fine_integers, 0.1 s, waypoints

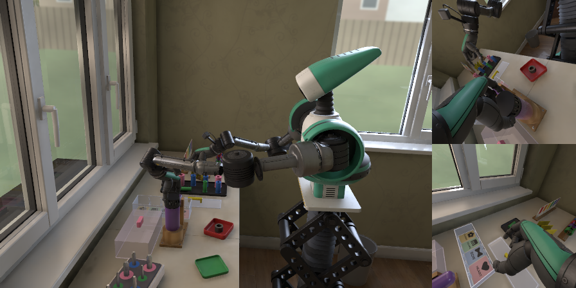R 539 -183 954, 39 32 -86, 64 -77 1, 36, tips 15 11 124, 15 82 125, 6 43 74, -10 40 66, -21 39 59. L 568 93 942, 0 -1 -100, 38 93 0, 36, tips 16 -12 124, 14 -81 126, 6 -45 63, -10 -43 56, -22 -42 51. Base. Camera 274 1235 1563, 11 -94 -32, -99 -13 4
53895,-18326,95364,-27054,-9787,-7374,3647,1462,1136,12432,1471,8217,12522,635,4349,7392,-972,4002,6579,-2111,3935,5938,56772,9346,94153,6022,30787,-68,3578,1606,-1228,12441,1424,-8136,12571,644,-4478,6276,-1047,-4265,5571,-2205,-4192,5059,0,0,0

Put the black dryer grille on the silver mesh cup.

53914,-18284,95364,-26943,-9878,-7403,3729,1456,1074,12431,1473,8236,12523,636,4350,7402,-978,4087,6564,-2085,3939,5947,56702,9390,94156,6803,30686,-25,3780,1551,-979,12440,1427,-8219,12559,645,-4465,6252,-977,-4221,5626,-2131,-4112,5126,-2,23,-1
